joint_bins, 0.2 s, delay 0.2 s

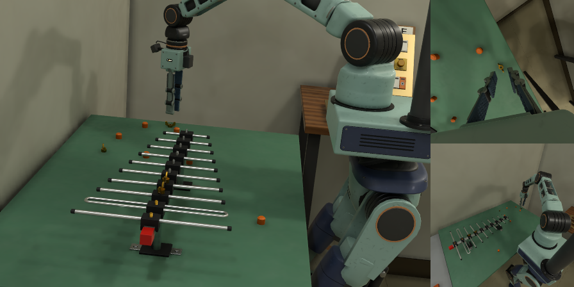R joints 45 67 13 56 -14 58 -17, 537 -420 70, 0 -1 -100, -27 -96 1, 32. Torso joints 397. Base. Camera 275 1578 658, 6 -94 -33, -99 -9 8

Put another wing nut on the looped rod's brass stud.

126 140 128 121 126 123 122 59 128 128 128 128
